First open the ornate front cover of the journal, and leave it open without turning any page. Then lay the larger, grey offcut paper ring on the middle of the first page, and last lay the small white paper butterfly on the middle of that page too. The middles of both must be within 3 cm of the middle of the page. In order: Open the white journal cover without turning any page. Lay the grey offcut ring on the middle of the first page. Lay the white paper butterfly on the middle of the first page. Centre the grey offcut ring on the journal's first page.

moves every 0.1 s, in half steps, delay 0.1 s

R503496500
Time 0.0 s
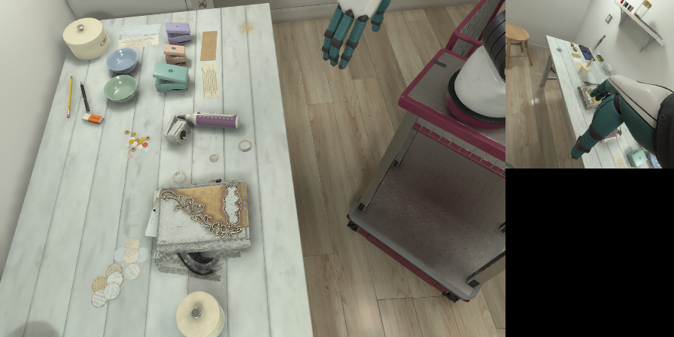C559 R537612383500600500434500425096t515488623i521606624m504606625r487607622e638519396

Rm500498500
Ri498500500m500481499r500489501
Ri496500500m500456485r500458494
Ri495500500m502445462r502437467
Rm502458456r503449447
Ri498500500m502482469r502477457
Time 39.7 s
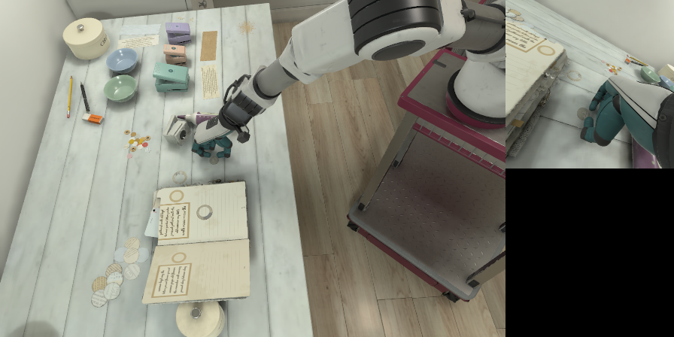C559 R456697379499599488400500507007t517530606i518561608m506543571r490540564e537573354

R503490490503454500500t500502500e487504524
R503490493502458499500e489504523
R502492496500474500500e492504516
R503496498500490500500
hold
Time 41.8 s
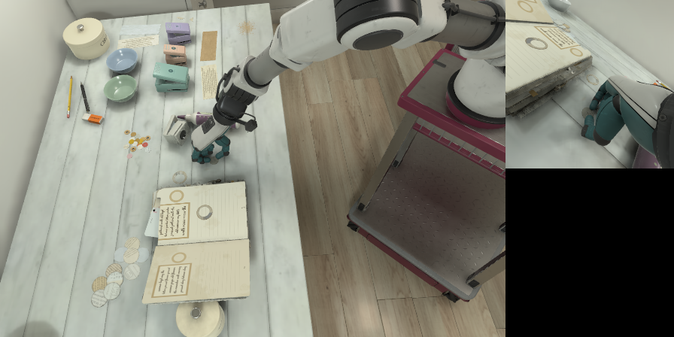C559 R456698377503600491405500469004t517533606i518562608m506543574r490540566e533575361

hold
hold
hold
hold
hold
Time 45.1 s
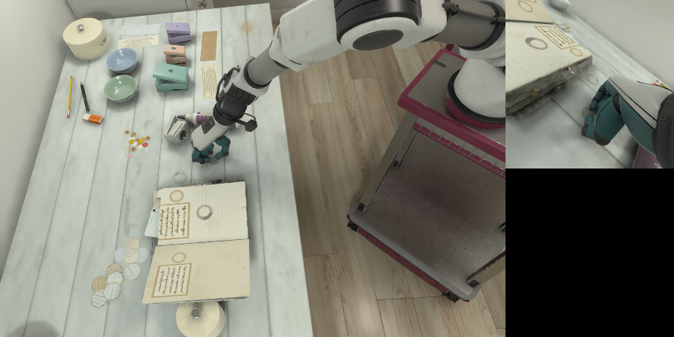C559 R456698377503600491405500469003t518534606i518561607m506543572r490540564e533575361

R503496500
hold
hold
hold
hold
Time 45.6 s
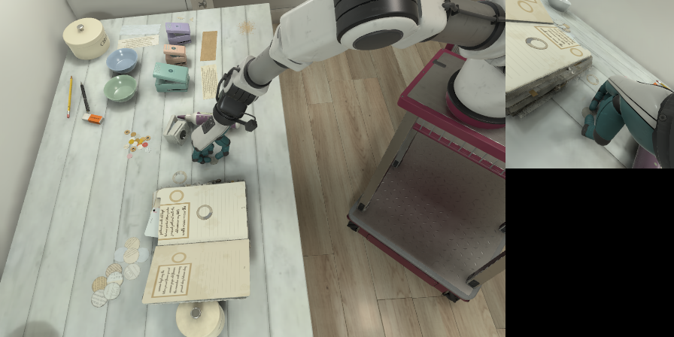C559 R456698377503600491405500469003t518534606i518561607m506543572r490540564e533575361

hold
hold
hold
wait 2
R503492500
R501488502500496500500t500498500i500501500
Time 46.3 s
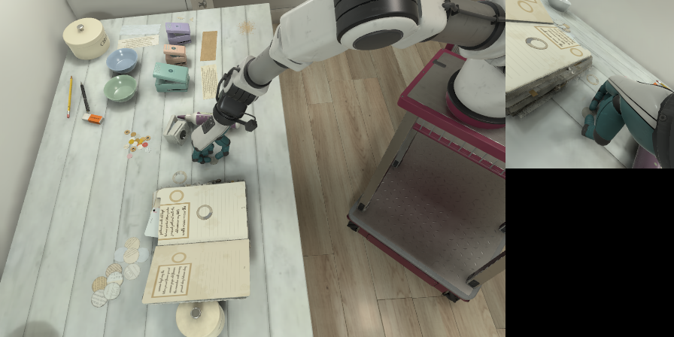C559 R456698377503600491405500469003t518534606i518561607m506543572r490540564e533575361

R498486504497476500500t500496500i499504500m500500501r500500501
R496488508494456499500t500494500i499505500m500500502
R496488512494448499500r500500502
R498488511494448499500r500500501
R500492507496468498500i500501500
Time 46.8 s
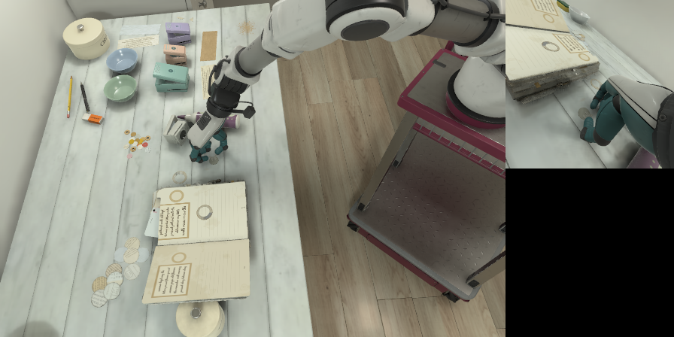C559 R455696378506599489417499445010t517529606i517565608m506543574r490540566e530576368

R502496503497488500500
hold
R503496500500500500500
hold
hold
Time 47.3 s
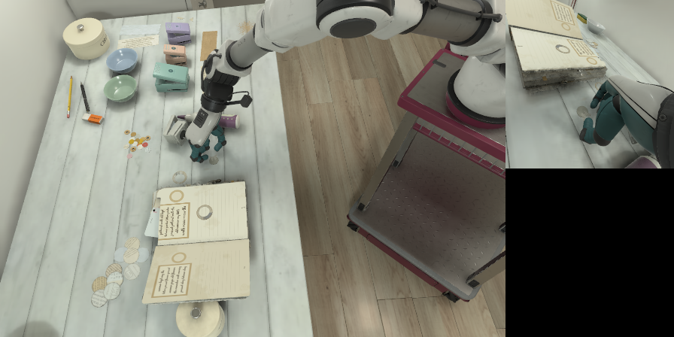C559 R455695379508599489426499433012t518528606i517566608m506543574r490540566e528578371

R502496499500502500500t500498500i500502500
R500500497502512499500
R501506494503518500500
R502506496503514500500
R503504500
R503502500
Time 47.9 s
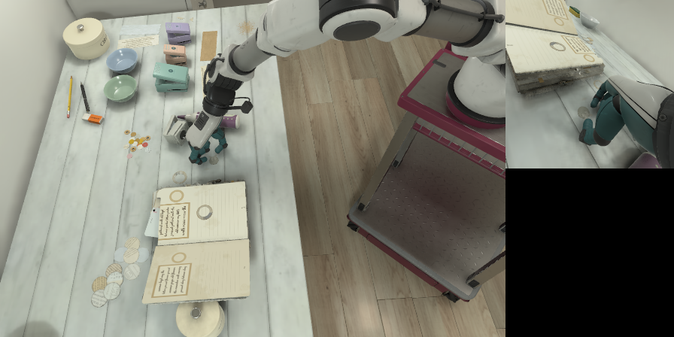C559 R455697378508599489420500440015t518526606i517568608m506543574r490540566e529578369

R502502499
R502502499
hold
R503498500
hold
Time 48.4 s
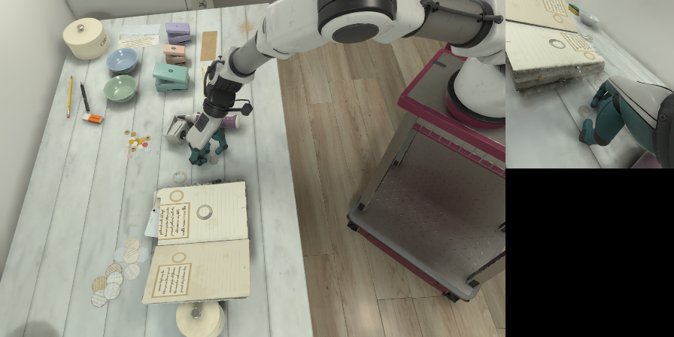C559 R455698378508599490420500440015t518526606i517568608m506543574r490540566e528579369

hold
Rt499500500i499500500
R504498499
Rt500505500i500495500
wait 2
R503496500i500496500
hold
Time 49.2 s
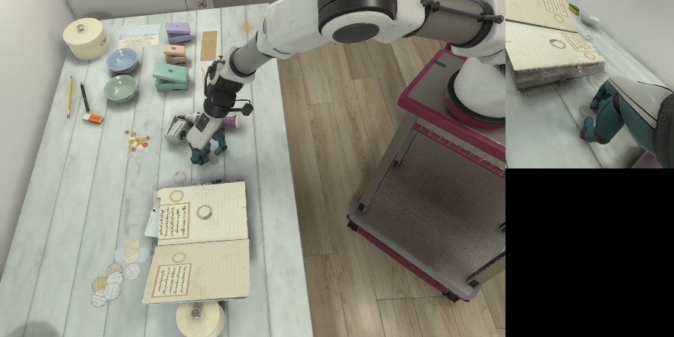C559 R455698378508599490420500440008t517530606i518564607m506543574r490540566e528578369

Rt500501500
R502498499t500498500i500499500
Rt500499500m500500499r500500499
Ri500499500m500500498r500500498
hold
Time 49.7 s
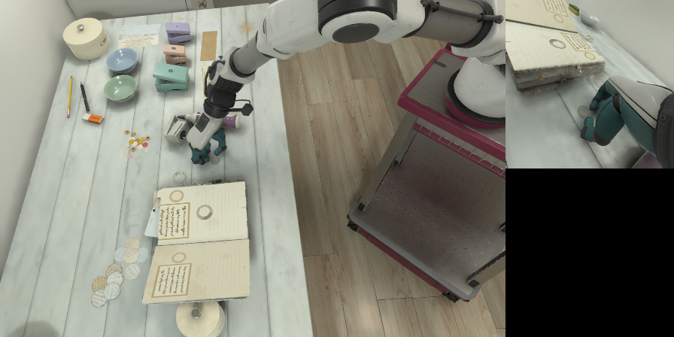C559 R455698378508599490420500440006t517530606i518561607m506543573r490540565e528579369

hold
hold
hold
hold
hold
hold
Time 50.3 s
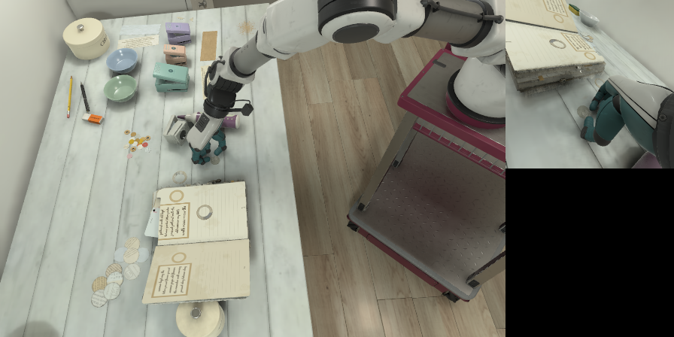C559 R455698378508599490420500440006t517530606i518561607m506543572r490540564e528579369

hold
hold
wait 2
R503492500
R503490500t500499500i500502500
R506490498t500497500i499505500m500500501r500500501
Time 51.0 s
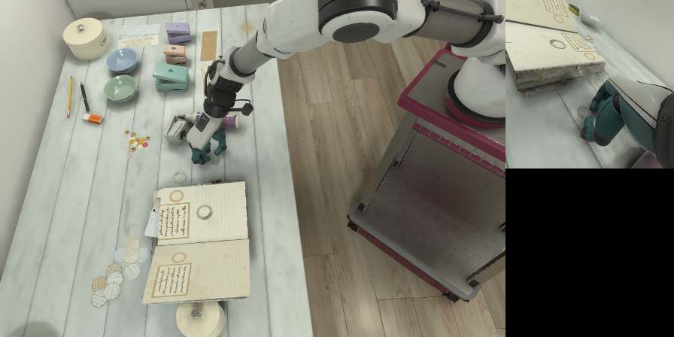C559 R455698378508599490420500440006t517530606i518561607m506543572r490540564e528578369

R508492497500502503500t500496500i499506500m500500502r500500502
R508494497i499505500
hold
R503496500
hold
hold
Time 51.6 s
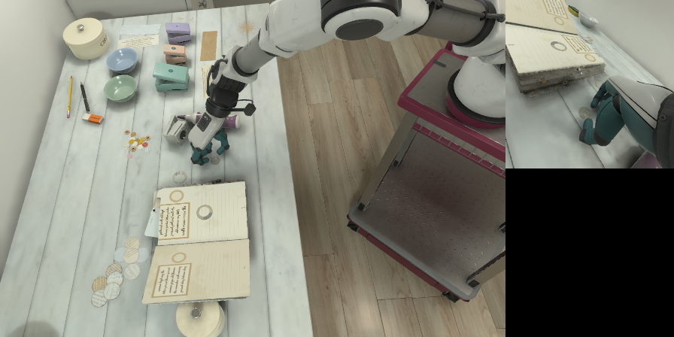C559 R456697378507599489419499441014t517526606i517568607m506543574r490540566e529577369

hold
R501498502498502501500
R501500502
R503502500
R502500499
R502498499
hold
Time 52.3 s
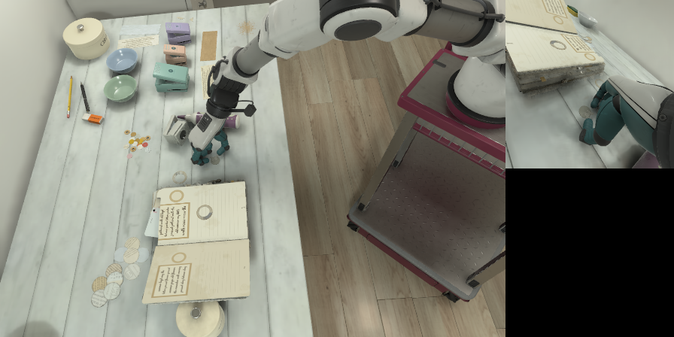C559 R456698378506599489419498442014t517526606i517568607m506543574r490540566e529577369

R503498500
hold
Rt500500501
hold
R502496499502500499500t499499501
hold
R503498498502500499500
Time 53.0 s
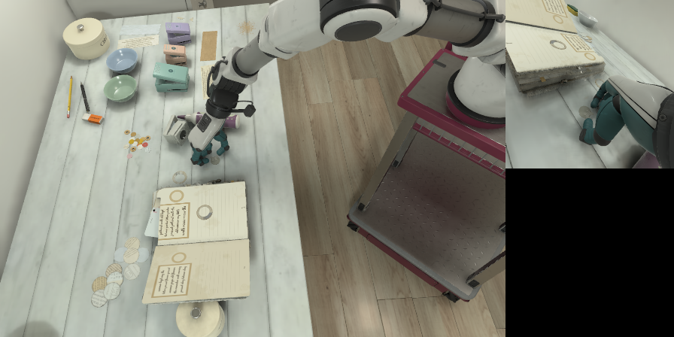C559 R456698378507599489419499442014t517526606i517568607m506543574r490540566e529578369

hold
Rt500501500i500499500m500500499r500500499
hold
Rm500500498r500500498
hold
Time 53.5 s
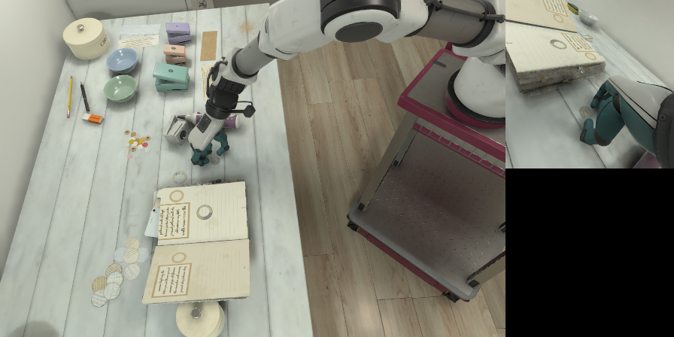C559 R456698378507599490419500442013t517527606i517567607m506543573r490540565e529578368

hold
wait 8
R503494500
R506492501500502500500m500500501r500500501
R504492502500512500500t501499500i500501500m500500502r500500502
R503492500498518501500
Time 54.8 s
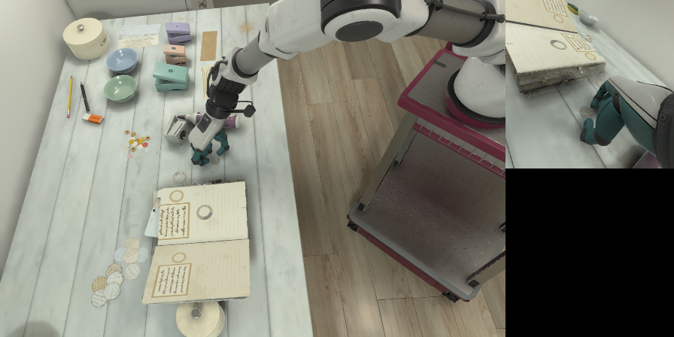C559 R457698378507599490418500442012t517527606i517567607m506543572r490540564e529577368

R503494500498514501500t500499500
hold
hold
hold
R500496500501498502500
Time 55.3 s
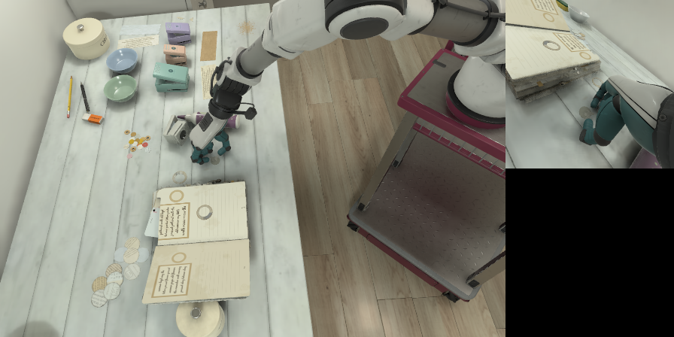C559 R457697378506599488413500450014t517526606i517568607m506543574r490540566e530576367

R498498501503496500500
hold
R503500500
R503500500
R503500500
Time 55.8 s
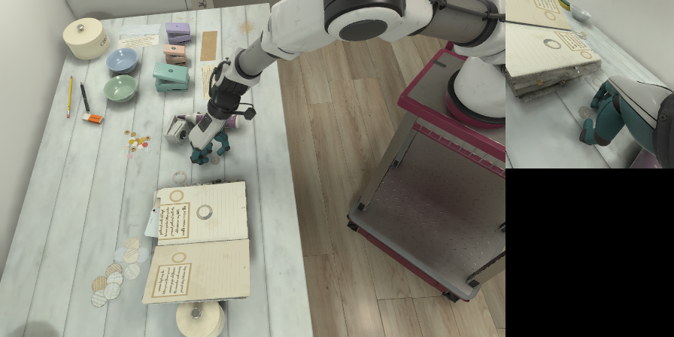C559 R456698378506599490414500449014t517526606i517568607m506543574r490540566e530576367

hold
hold
R504496499
hold
R503496498
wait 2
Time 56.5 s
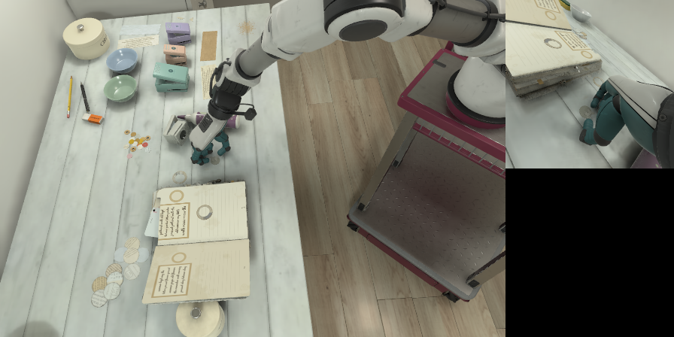C559 R457698378506599490414500449014t517526606i517568607m506543574r490540566e530576367

hold
hold
R503498500
hold
hold
R501498502t500505500i500495500
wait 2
Ri500497500
hold
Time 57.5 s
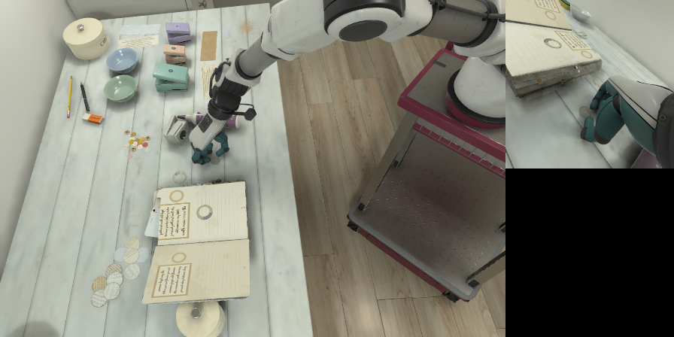C559 R456698378506599490414500449007t517531606i518563607m506543574r490540566e530576367

Rt500498500i500500501
Rt500499500i500499500m500500499r500500499
Rm500500498r500500498
hold
R503496500i500499500
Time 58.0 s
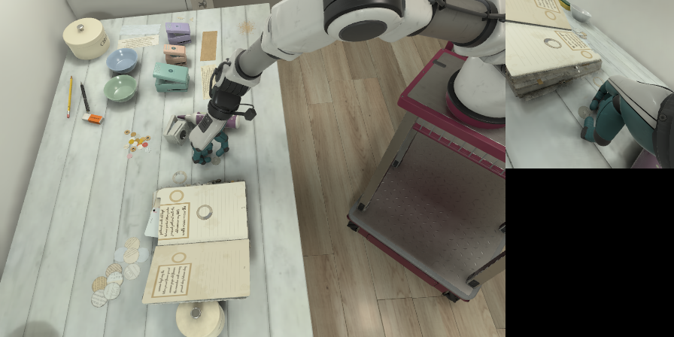C559 R456698378506599490414500449007t517530606i518562607m506543573r490540565e530576367

Rr500500499
Ri500499500m500500499
R503498500
hold
hold
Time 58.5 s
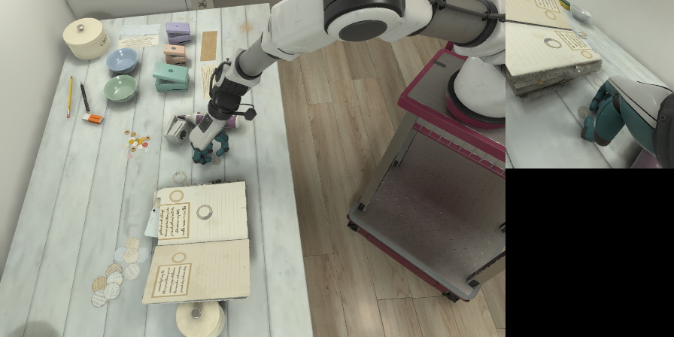C559 R456698378506599490414500449006t517531606i518561607m506543571r490540563e530576367

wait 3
R503496500
hold
R502494499
Rt500501500
R503492500
R503490500
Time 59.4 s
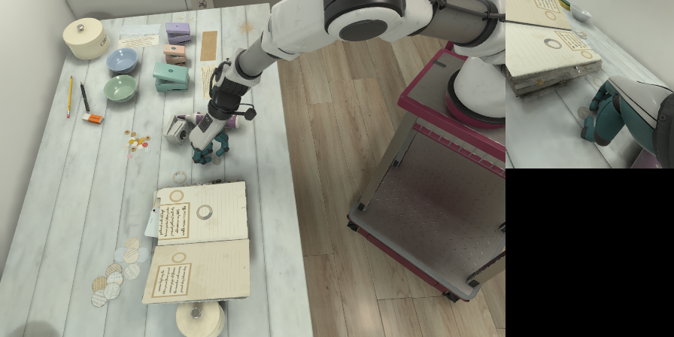C559 R457698378506599490414500449006t517531606i518561607m506543571r490540563e530576367

Ri500501501m500500502r500500503
Rt501501501
Rm500500502r500500502
R503496500500504500500t500494501i499506500m500501502
R504496499500518500500t499494500
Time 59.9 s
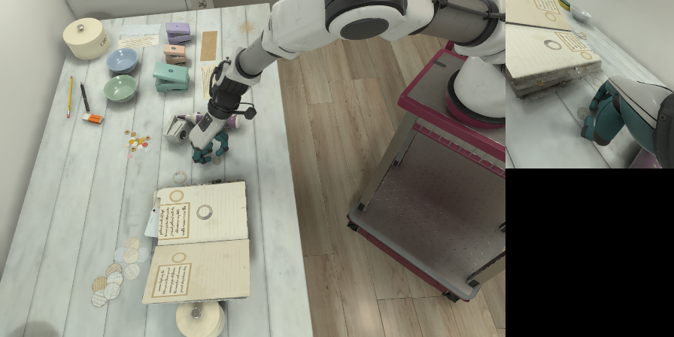C559 R457697378506599490414500449005t518532607i518561608m506543573r490540566e530576367

R505494497498528501500
R505494497498520501500
hold
hold
hold
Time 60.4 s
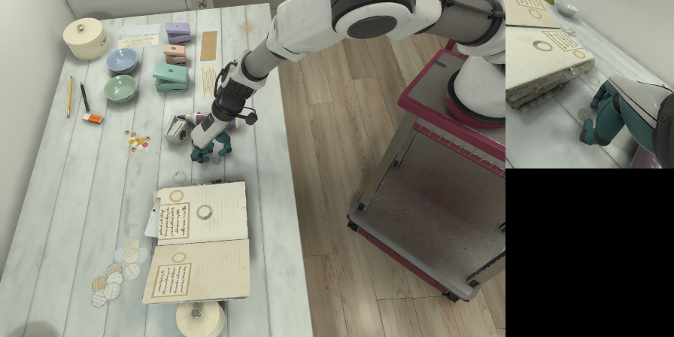C559 R457697377505599488408500461014t517526607i517567608m506544574r490540566e532574365

R502498499
R502500499
R502500499
R502500499
hold
R503498500
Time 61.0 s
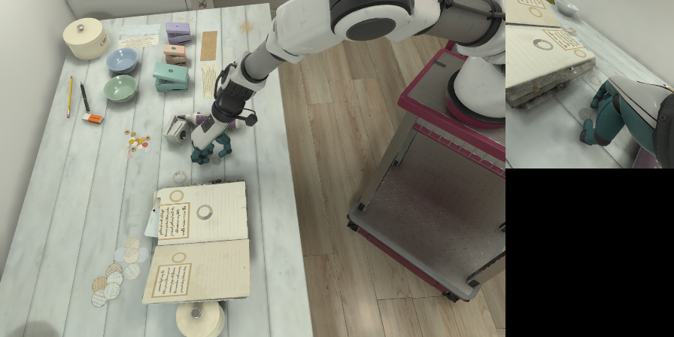C559 R457698377505599488408500461014t517526607i517567608m506544574r490540566e532574365

Ri500501500
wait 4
Rt501499500
hold
R501496502
hold
R503496500
hold
Rt499500500
hold
R502496499502498499500
hold
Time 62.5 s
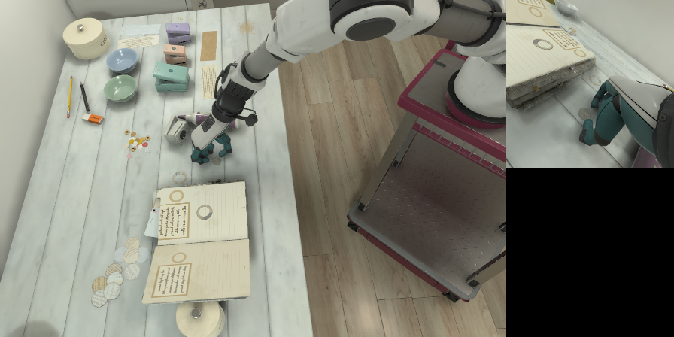C559 R457698377505599488408500461015t517526606i517568608m506544574r490540566e531574365

hold
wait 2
R503494500500502503500
R504494502
R505496504
hold
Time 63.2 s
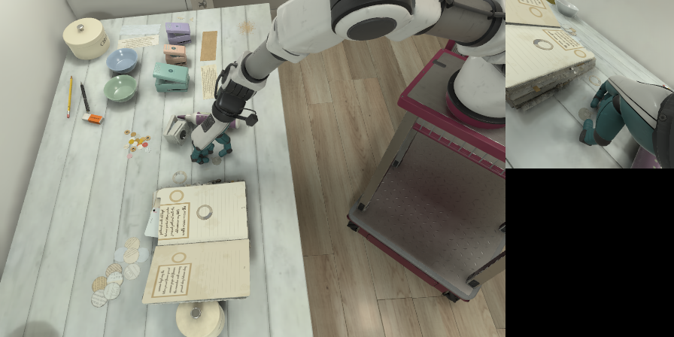C559 R457698377504599489408500461015t517526606i517568608m506544575r490540566e532574365

hold
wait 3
R504498499497500500500
hold
R503498500500500500500
R502498499
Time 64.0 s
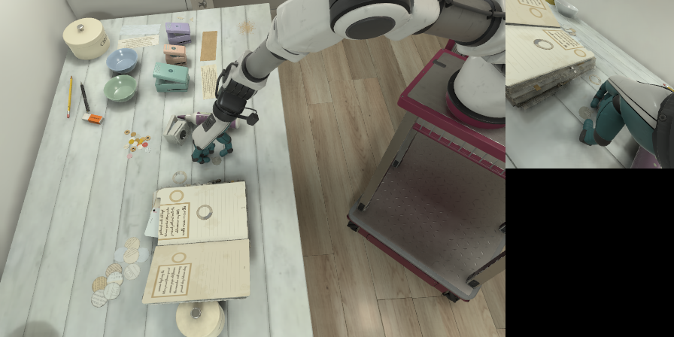C559 R457698378505599488408499461015t517526606i517568608m506544575r490540566e531574366

hold
hold
Rt501505500i501495500
hold
Ri500495500
Ri500497500
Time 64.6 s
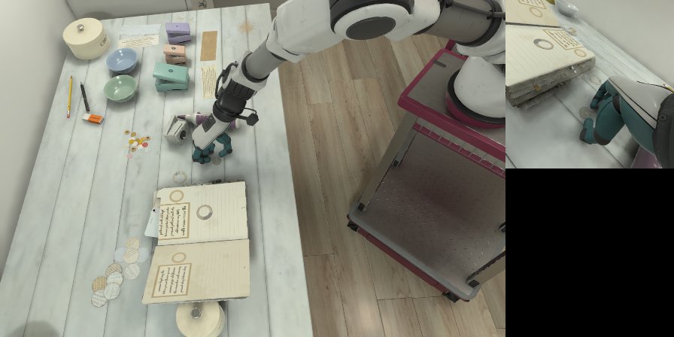C559 R457698378505599488408500461010t517529606i518564608m506544574r490540566e531574366

hold
Rt499498500m500500499r500500499
Rm500500498
Rt500499500i500498500r500500498
Rm500500498
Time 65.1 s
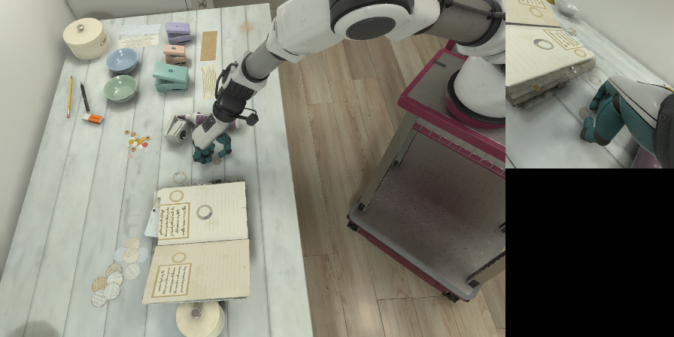C559 R457698377505599488408500461009t517529606i518562608m507544574r490540565e531574366

hold
Rt500501500
hold
hold
hold
hold
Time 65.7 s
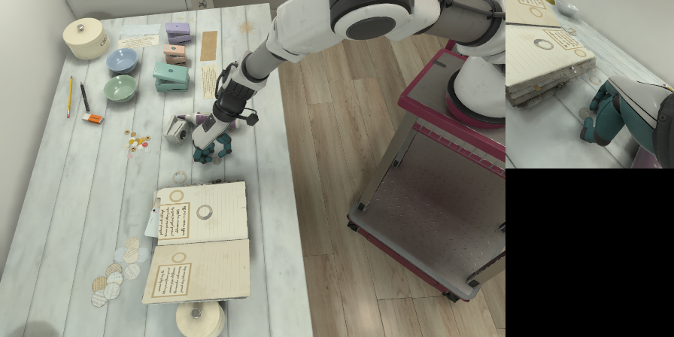C559 R457698378505599488408500461008t517529606i518562608m507544572r490540564e531574366

hold
R503496500
hold
R503494500
Ri501498499r500500499
R503492500
R502490499
R500488500t500501499i500498499
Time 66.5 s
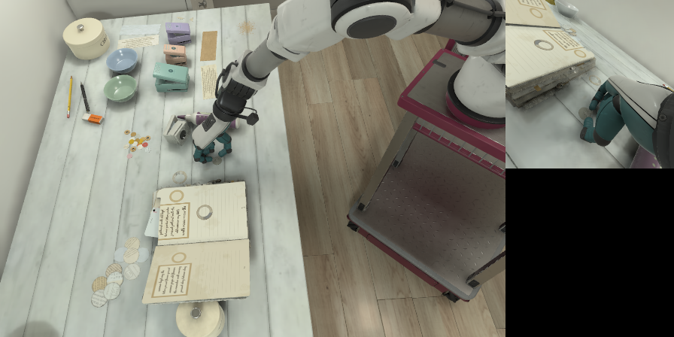C559 R458697378505599488408500461008t517529607i518562608m507544572r490540563e532574366

R501488502
R503486500
R503484500
R503488500
R503492500
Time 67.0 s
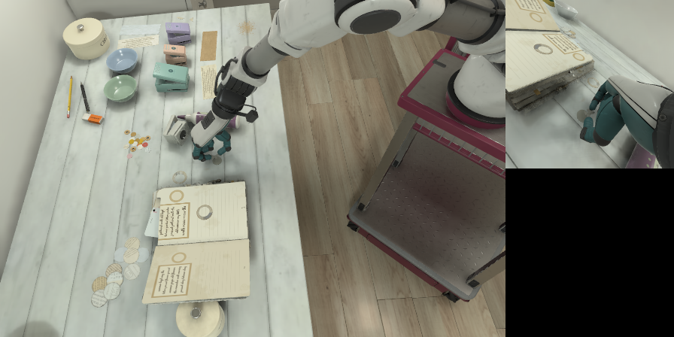C559 R457695378505599488408500461008t518529606i518562608m507544572r490540563e533572366

hold
hold
R500472490
R499450478
R501448463
R500462451
